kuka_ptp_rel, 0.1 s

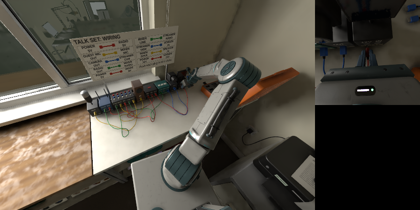R joints 63 45 38 93 -11 26 -36, 614 -320 50, 50 6 -86, 11 -99 0, 11. Torso joints 410. Base. Camera -2 125 639, 62 -21 -75, -32 -95 0

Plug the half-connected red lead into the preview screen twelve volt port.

PTP_REL {A1 -0.33, A2 0.20, A3 -0.15, A4 -0.42, A5 -0.05, A6 0.14, A7 0.12}
GRIP(0.3)
